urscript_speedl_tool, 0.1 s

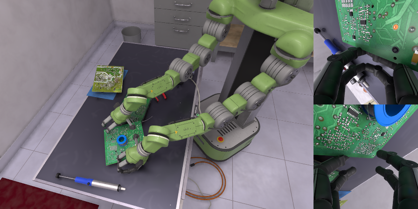R -233 769 509, -57 82 -2, -56 -41 -72, 49, tips 17 -36 148, 18 28 147, -18 28 147, -18 -28 147. L -159 794 313, -62 77 -15, 76 64 12, 0, tips 18 6 143, 18 -4 144, -18 -5 143, -18 4 142. Camera 818, -1 77 64, 100 2 0

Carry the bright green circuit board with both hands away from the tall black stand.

speedl(in_tool([-0.031, 0.033, -0.066, 0.00, 0.00, 0.00]), a=5) # right
rq_move(187) # right
set_thumb([0.000, 0.014, -0.003]) # right
set_index([0.000, 0.000, 0.000]) # right
set_middle([0.000, 0.000, 0.000]) # right
set_ring([0.000, 0.000, 0.000]) # right
speedl(in_tool([-0.001, -0.051, -0.067, 0.00, 0.00, 0.00]), a=5) # left
rq_move(255) # left
set_thumb([0.000, -0.011, 0.001]) # left
set_index([0.000, 0.000, 0.000]) # left
set_middle([0.000, 0.013, 0.001]) # left
set_ring([0.000, -0.009, 0.003]) # left
